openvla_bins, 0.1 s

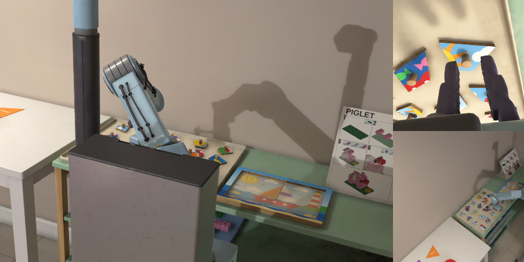R -172 80 1795, -7 92 38, -56 28 -78, 23. Base. Camera 859, 7 -92 -39

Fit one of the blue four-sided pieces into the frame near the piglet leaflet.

128 128 128 128 128 128 80 129 151 128
